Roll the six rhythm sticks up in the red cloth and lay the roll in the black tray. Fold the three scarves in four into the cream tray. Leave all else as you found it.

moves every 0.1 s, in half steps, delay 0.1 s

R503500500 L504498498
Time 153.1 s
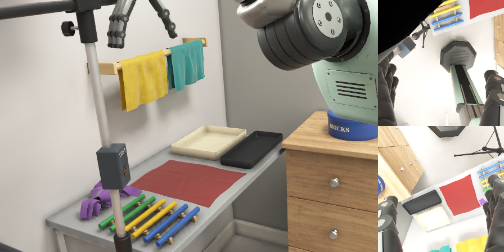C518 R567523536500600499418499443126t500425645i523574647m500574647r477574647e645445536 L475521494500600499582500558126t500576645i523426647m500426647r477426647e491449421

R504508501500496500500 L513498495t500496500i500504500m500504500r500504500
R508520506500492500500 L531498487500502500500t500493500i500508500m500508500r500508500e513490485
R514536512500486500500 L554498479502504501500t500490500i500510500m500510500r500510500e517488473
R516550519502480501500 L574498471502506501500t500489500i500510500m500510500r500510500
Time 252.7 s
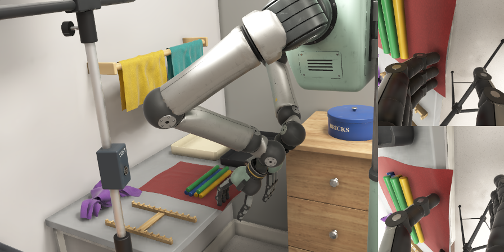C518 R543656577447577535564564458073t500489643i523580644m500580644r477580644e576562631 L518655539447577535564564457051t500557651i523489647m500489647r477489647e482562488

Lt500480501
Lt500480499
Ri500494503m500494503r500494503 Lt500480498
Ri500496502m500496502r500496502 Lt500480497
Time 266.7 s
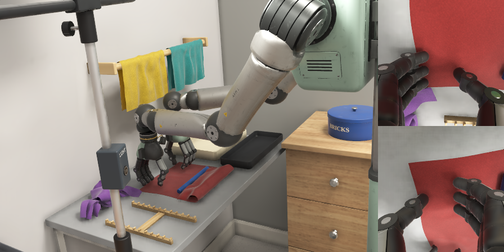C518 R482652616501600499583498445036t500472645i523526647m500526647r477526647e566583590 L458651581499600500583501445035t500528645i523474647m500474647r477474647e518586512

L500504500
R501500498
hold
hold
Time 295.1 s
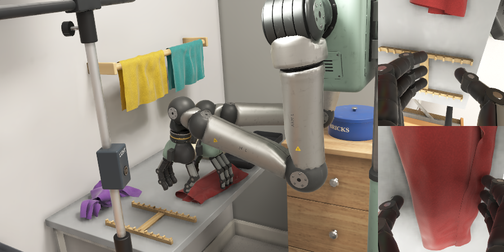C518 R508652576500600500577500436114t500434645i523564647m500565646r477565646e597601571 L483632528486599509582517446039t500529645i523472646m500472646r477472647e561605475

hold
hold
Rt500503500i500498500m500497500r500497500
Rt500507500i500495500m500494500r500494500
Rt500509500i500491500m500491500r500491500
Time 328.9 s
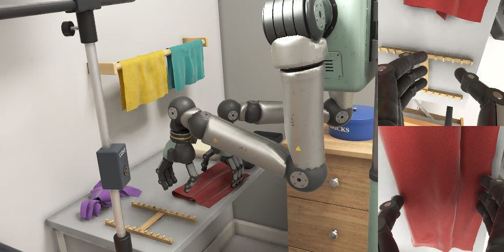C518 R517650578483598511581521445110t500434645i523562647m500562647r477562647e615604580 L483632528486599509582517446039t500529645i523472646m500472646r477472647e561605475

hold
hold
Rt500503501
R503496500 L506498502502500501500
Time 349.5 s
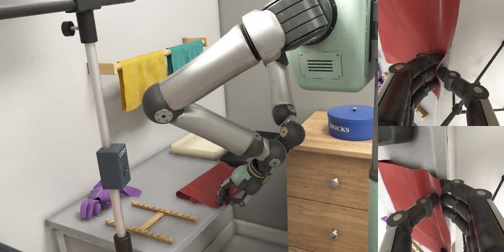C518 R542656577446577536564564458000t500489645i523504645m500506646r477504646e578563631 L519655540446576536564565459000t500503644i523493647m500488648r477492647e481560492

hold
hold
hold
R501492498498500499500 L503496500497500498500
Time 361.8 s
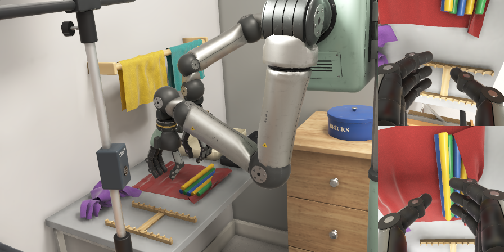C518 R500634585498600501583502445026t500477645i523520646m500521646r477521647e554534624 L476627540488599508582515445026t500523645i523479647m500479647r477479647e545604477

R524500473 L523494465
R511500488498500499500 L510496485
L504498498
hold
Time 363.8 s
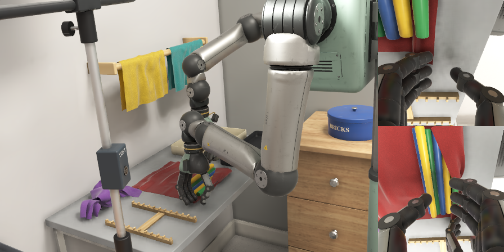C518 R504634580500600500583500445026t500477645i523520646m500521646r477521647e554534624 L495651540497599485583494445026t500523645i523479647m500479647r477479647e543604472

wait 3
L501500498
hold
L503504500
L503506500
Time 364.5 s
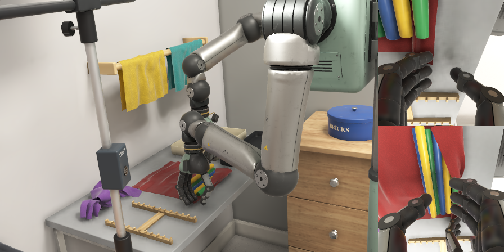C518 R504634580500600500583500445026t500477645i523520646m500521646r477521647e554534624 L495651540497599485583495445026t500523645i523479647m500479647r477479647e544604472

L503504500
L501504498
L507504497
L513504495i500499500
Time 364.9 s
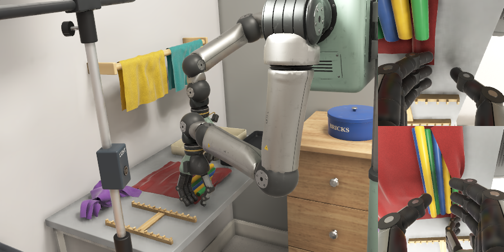C518 R504634580500600500583500445026t500477645i523520646m500521646r477521647e554534624 L495652540496599485583495445026t500523645i523480646m500479647r477479647e544604472

L517504493500500500500
L519504491
L519504491i500498501
L519504491
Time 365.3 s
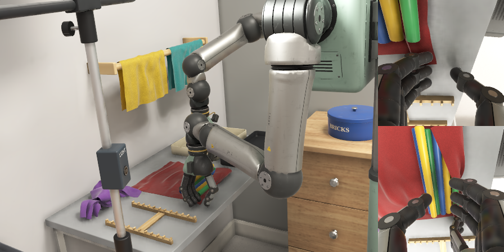C518 R504634580500600500583500445026t500477645i523520646m500521646r477521647e554534624 L498652539496599486583495445026t500523645i523479646m500479647r477479647e545605470

L519504491
L520504489
L520504489
L519504491
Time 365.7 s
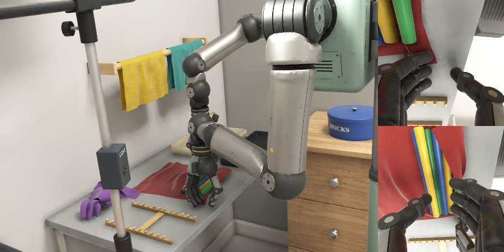C518 R504634580500600500583500445026t500477645i523520646m500521646r477521647e554534624 L502652537496599486583496445026t500523645i523478646m500479647r477479647e547605467

L520504492
L521504491
L517504493
L512504494i500500502
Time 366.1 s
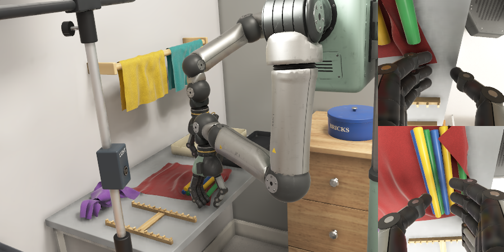C518 R504634580500600500583500445026t500477645i523520646m500521646r477521647e554534624 L505652536496599486583496445026t500523645i523478646m500479647r477479647e548604465

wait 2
Li500500501
Li500500501
Rt500501500m500499500r500499500 L505504496
R504500498500498500500t500502499i500499500r500498499 L503496495
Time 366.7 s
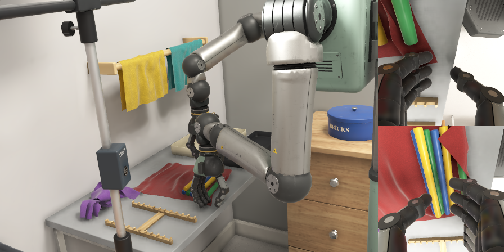C518 R504634580500600500583500445026t500477645i523520646m500521646r477521647e554534624 L506652536496599486583496445026t500523645i523479647m500479647r477479647e549604464

R508502496t500506499i500498500m500498500r500496499 L503486495
R510504492500496500500t500501500i500499500m500499500r500500499 L498474496i500500499
R514506488500494500500r500501500 L495462494500500500500
R514508480500492500500i500501500 L483460486506500502500
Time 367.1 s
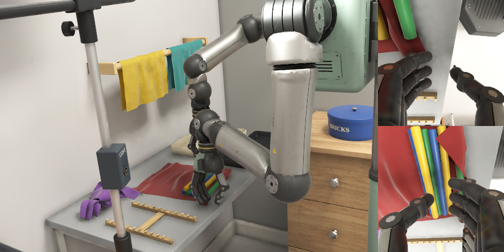C518 R505635579500600500585500447022t500480644i523519646m500520646r477519646e554535624 L505647535496599486583495445026t500523645i523479647m500479647r477479647e548604464

R516510474500492500500 L473462476510500502500
R516510467500490500500t500499500 L465466470513500502500
R515512464500490500500 L461468468515502503500
R514512466500490500500 L461470468515502503500
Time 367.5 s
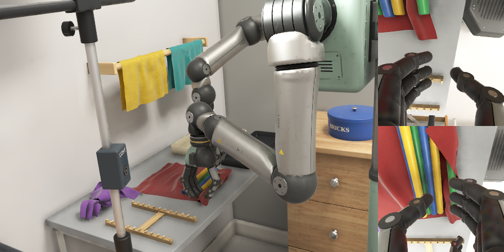C518 R508637573500600500588500453023t500479645i523520646m500520646r477520646e553536622 L499640530495600494583501445026t500523645i523479647m500479647r477479647e552604462

R513514468500490500500 L460470470514500505500
R509518470 L465472470511500505500
R505522472500496500500 L469476471508500506500
R501526474 L474480472507500505500
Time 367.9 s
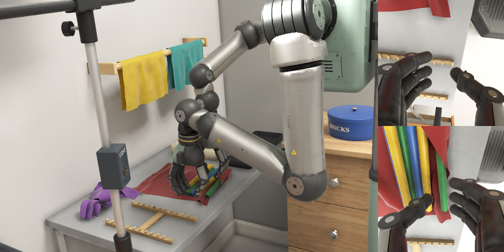C518 R510641566500600500591500458023t500479645i523520646m500520646r477520646e551539618 L490634524492600504583509445026t500523645i523479647m500479647r477479647e558605464

R496528478 L478482475504500505500
R495522482 L484486481501500506500
R499516487 L489488488
R501508496 L497494493500500503500
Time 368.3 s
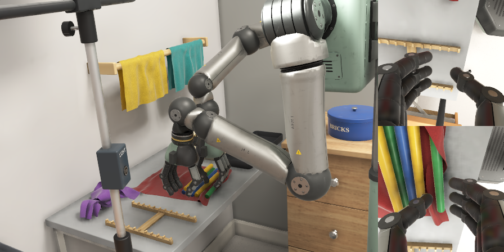C518 R509647562501600500591499459023t500479645i523520646m500520646r477520646e549543613 L485631519489599507582513445026t500523645i523479647m500479647r477479647e560605465

R503502500 L501498498
hold
hold
hold
hold
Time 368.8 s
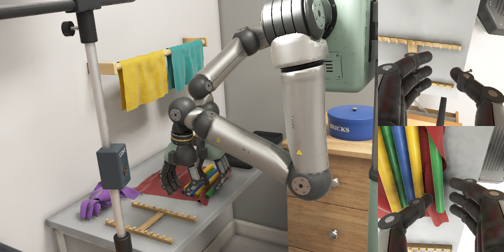C518 R509648561500600500591500459023t500479645i523520646m500520646r477520646e549544612 L485630518488599507582514445026t500523645i523479647m500479647r477479647e560605465

R502502501
R502504501
R500508500
R500512500
R503514500
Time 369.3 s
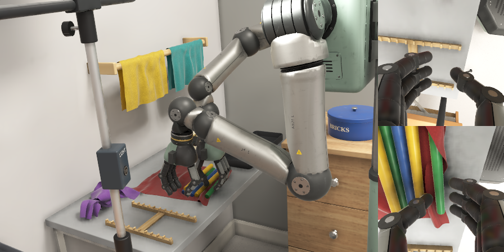C518 R509649561500600500591500459023t500479645i523520646m500520646r477520646e549545612 L485630518488599507582514445026t500523645i523479647m500479647r477479647e560605465

R503512500
R500508500
R500506500
hold
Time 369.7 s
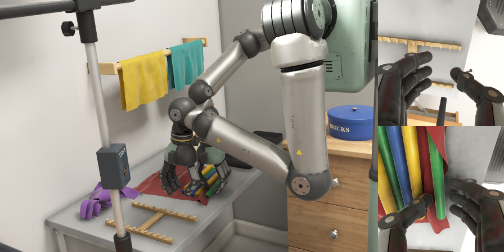C518 R509652561500600500591500459023t500479645i523520646m500520646r477520646e549546611 L485630518488599507582514445026t500523645i523479647m500479647r477479647e560605465

hold
hold
Rt500502500i500497500m500497500r500498500
Rt500504500i500496500m500496500r500496500
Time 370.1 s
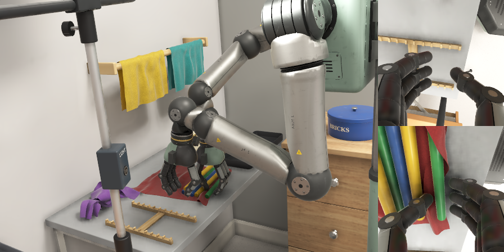C518 R509652561500600500591500459023t500479644i523520646m500520646r477520646e549547611 L485630518488599507582514445026t500523645i523479647m500479647r477479647e560605465

Ri500496500m500496500
Rt500504500i500496500m500496500r500496500
Rt500504500i500496500m500496500r500496500
Rt500504500i500496500m500496500r500496500
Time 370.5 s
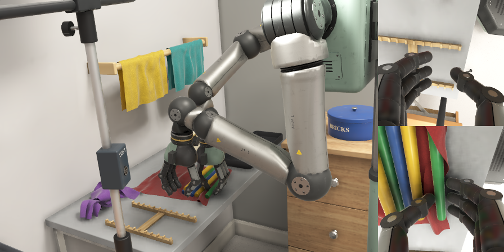C518 R509652561500600500591500459015t500482644i523516646m500516646r477516646e549547611 L485630518488599507582514445026t500523645i523479647m500479647r477479647e560605465

Rt500504500i500496500m500496500r500496500
Rt500499500i500495500m500495500r500496500
Rt500501500i500499500m500499500r500501500
Rt500505498i500498499m500498499r500499499
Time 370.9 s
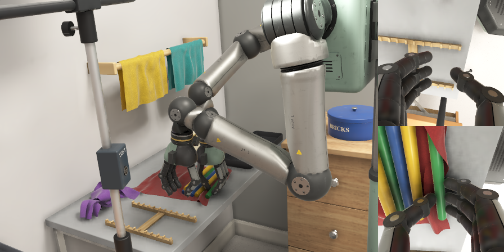C518 R509652561500600500591500459010t500484645i523513647m500512647r477512647e549546611 L485630518488599507582514445026t500523645i523479647m500479647r477479647e560605465

Rt500507498i500498499m500498499r500498499
hold
hold
hold
R503496500
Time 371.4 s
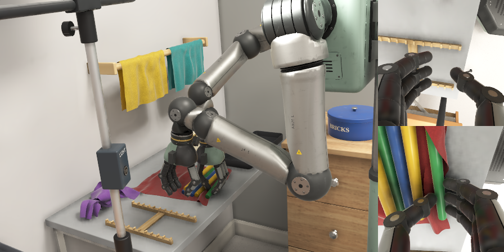C518 R508652561500600500591500459009t500485645i523512647m500512647r477512646e549546611 L485630518488599507582514445026t500523645i523479647m500479647r477479647e560605465

R504492501
R504488501
R503484500i500497499m500497499
R504482498t500503499r500498500
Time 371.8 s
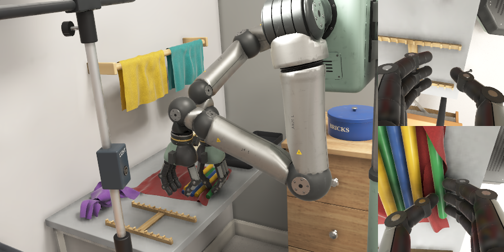C518 R509651561500600500591500459005t500488644i523511646m500511646r477511646e549546612 L485630518488599507582514445026t500523645i523479647m500479647r477479647e560605465

R508484496t500503499r500498500
R512488494500502500500t500498502i500501501m500500501r500501501
R511492495t500501502i500497501m500497501r500498501
R506496499500502500500r500496501
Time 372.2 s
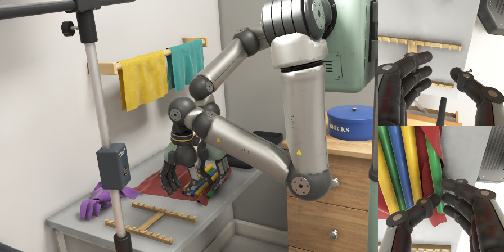C518 R510648560500600500591500458002t500490644i523510646m500509646r477510646e549544612 L485630518488599507582514445026t500523645i523479647m500479647r477479647e560605465

Rt500504500i500495500m500495500
Rt500501500i500499500m500499500r500499500
Rt500501499m500499499r500500499
Rt500497500i500505500m500503500r500505500
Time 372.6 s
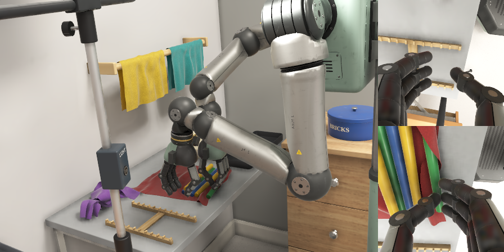C518 R510648560500600500590500457000t500491645i523506647m500507647r477507647e549544613 L485630518488599507582514445026t500523645i523479647m500479647r477479647e560605465

Rt500491500i500510500m500509500r500510500
Rt500488500i500513500m500512500r500512500
Rm500510500r500510500
hold
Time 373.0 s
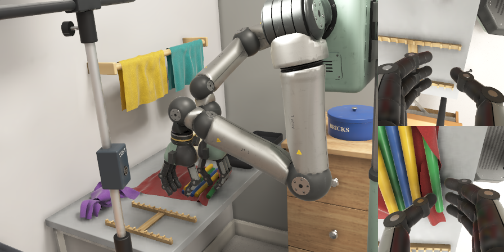C518 R510648560500600500590500457015t500483645i523516647m500516647r477516647e549544613 L485630518488599507582514445026t500523645i523479647m500479647r477479647e560605465

hold
Rt500498500r500501500
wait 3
R500502503
R499504504500498500500
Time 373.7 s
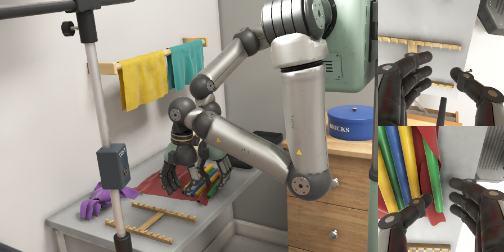C518 R510648560500600500590500457023t500478645i523520647m500520647r477520647e549545612 L485630518488599507582514445026t500523645i523479647m500479647r477479647e560605465

R498506506
R498508506500498500500
R499508504
R500506503
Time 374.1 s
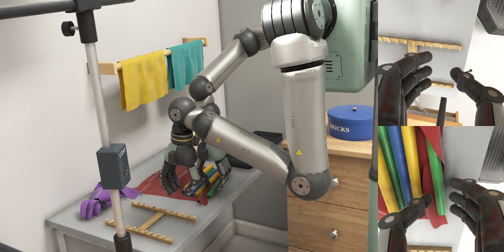C518 R510650562501600500591499459023t500478645i523520647m500520647r477520647e550545612 L485630518488599507582514445026t500523645i523479647m500479647r477479647e560605465

R500506500500500503500
R500508500
R502508501
R502506501
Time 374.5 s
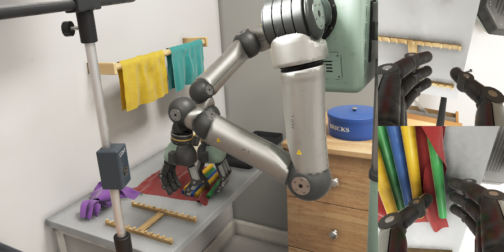C518 R509651562500600500591500459023t500478645i523520647m500520647r477520647e550546612 L485630518488599507582514445026t500523645i523479647m500479647r477479647e560605465

R503506500
R503508500
R503506500
R503504500
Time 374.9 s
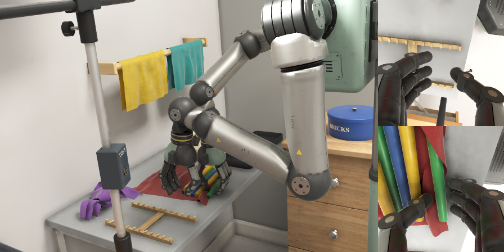C518 R509653562500600500591500459023t500478645i523520647m500520647r477520647e550547612 L485630518488599507582514445026t500523645i523479647m500479647r477479647e560605465

R502504501
hold
R503498500
hold
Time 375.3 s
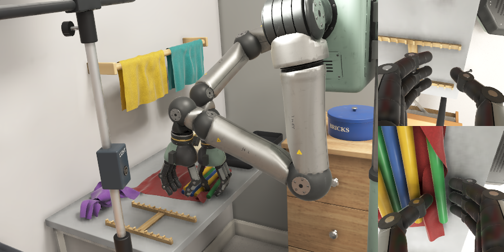C518 R509654562500600500591500459023t500479645i523520647m500520647r477520647e550547611 L485630518488599507582514445026t500523645i523479647m500479647r477479647e560605465

hold
hold
hold
hold
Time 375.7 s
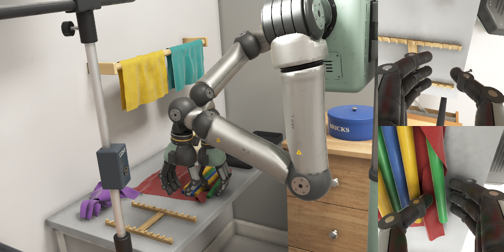C518 R509653562500600500591500459023t500479645i523520647m500520647r477520647e550547611 L485630518488599507582514445026t500523645i523479647m500479647r477479647e560605465

hold
Rt500503500i500496500m500496500r500496500
Rt500505500i500495500m500494500r500495500
Ri500495500r500495500
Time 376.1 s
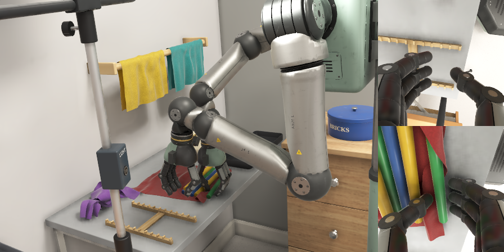C518 R509653562500600500591500459021t500479645i523518647m500518647r477519647e550547611 L485630518488599507582514445026t500523645i523479647m500479647r477479647e560605465

Rt500505500i500495500m500494500r500495500
Rt500505500i500495500m500494500r500495500
R502500501t500499500i500495500m500499500r500495500
Rt500501500i500499500m500498499r500499500
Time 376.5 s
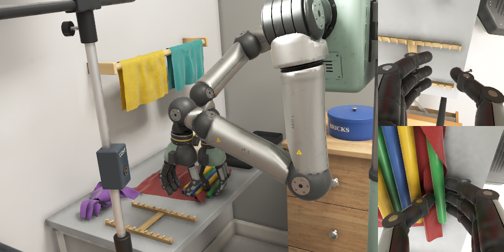C518 R509653562500600500591500459013t500482645i523513647m500513648r477513647e550547611 L485630518488599507582514445026t500523645i523479647m500479647r477479647e560605465

Rt500505498i500497499m500496498r500497499
Rt500509497i500496498m500494498r500496498
Rt500511496i500495498m500493498r500495498
hold
hold
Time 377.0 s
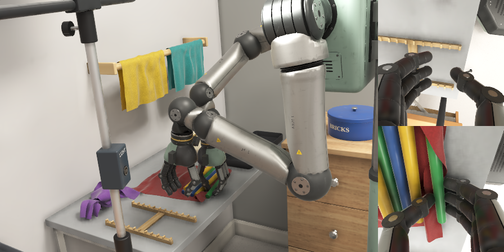C518 R509653562500600500591500459011t500483645i523512647m500512647r477512647e550547611 L485630518488599507582514445026t500523645i523479647m500479647r477479647e560605465

R503496500
R503492500
R503488500
R504484501
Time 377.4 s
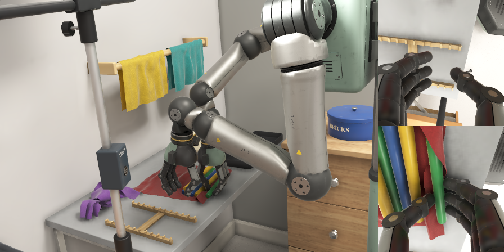C518 R509653562500600500591500459011t500483645i523512647m500512647r477512647e550547612 L485630518488599507582514445026t500523645i523479647m500479647r477479647e560605465

R506482499
R504482498
R506482495500502500500
R512484494500504500500
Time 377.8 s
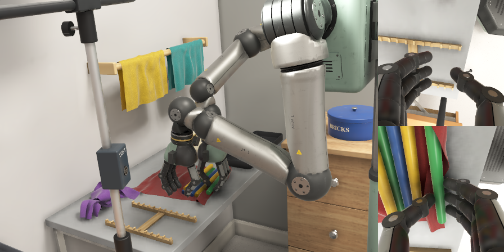C518 R510649561500600500591500459011t500483645i523512647m500512647r477512647e550545613 L485630518488599507582514445026t500523645i523479647m500479647r477479647e560605465

R519488491500506500500
R521492488500508497500
R523494485500510497500
R524494483500510500500
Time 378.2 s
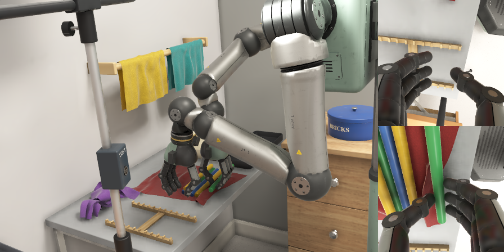C518 R513647560500600500589500455011t500483645i523512647m500512647r477512647e550545613 L485630518488599507582514445026t500523645i523479647m500479647r477479647e560605465

R525498486500508500500e500500500
R522500486500508500500e497494498
R522502486500508500500e495494497
R524502487500506500500e497496498
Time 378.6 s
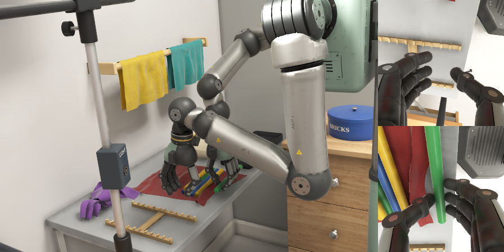C518 R517647556500600500586499449011t500483645i523512647m500512647r477512647e550545613 L485630518488599507582514445026t500523645i523479647m500479647r477479647e560605465

R521502488500506500500e498498499
R516502492500504500500
hold
hold
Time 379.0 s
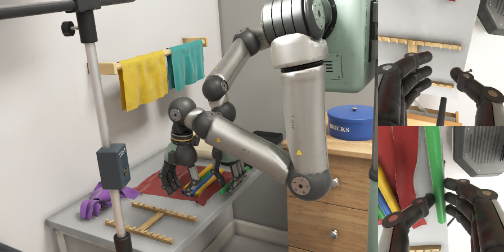C518 R522648554500600500584500445011t500483645i523512647m500512647r477512647e550545613 L485630518488599507582514445026t500523645i523479647m500479647r477479647e560605465

hold
R496492502502500501500
R490486508502500504500
R481482513503498507500
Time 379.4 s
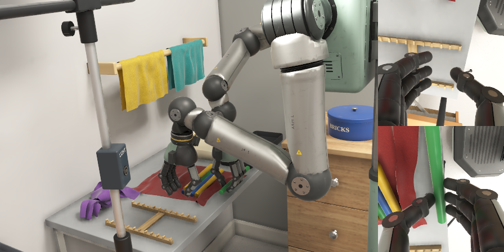C518 R521647554500600501584500445011t500483645i523512647m500512647r477512647e549545612 L485630518488599507582514445026t500523645i523479647m500479647r477479647e560605465

R473480518504496508500
R465484522506496509500
R461490524506496509500
R457496526506496509500
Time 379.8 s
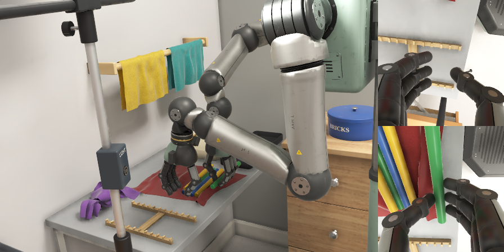C518 R512644559493600504585508448011t500483645i523512647m500512647r477512647e549541613 L485630518488599507582514445026t500523645i523479647m500479647r477479647e560605465

R457498526506496509500
R459500527506496509500
R461502524505494511500
R474506516
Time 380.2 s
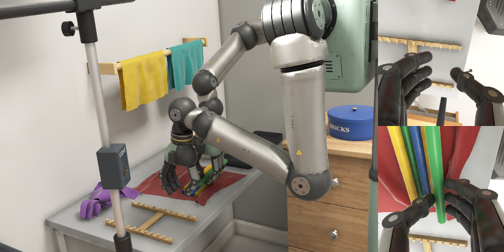C518 R503644565486599508586516451011t500483645i523512647m500512647r477512647e548539613 L485630518488599507582514445026t500523645i523479647m500479647r477479647e560605465

R489510509
R495512504
R498512503
R499512502
